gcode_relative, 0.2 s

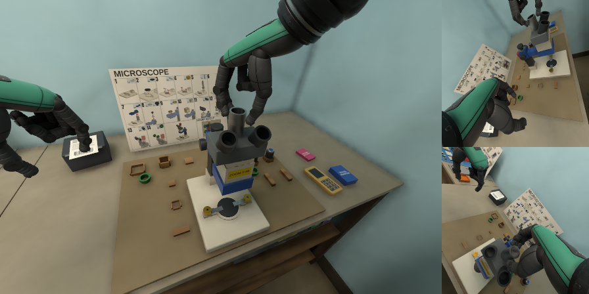R 430 -124 314, 3 -1 -100, 84 54 2, 32, tips 15 23 124, 24 71 125, 6 70 126, -10 40 62, -21 39 57. L 430 162 262, 0 1 -100, -66 75 0, 34, tips 15 -13 124, 15 -80 126, 6 -44 74, -10 -40 66, -21 -39 59. Base. Head -14 26. Camera 183 -23 440, 76 -22 -61, -24 -97 5

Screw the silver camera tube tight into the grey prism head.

T1 G91 G1 X0.5 Y0.3 Z0.6 A-0.3 B0.0 C22.6 S32.3
T1 M100 (ring) 0.1 -0.6 1.3
T1 M100 (little) -0.5 0.2 1.0
T2 G91 G1 X0.0 Y0.0 Z0.0 A0.0 B0.0 C0.0 S34.3
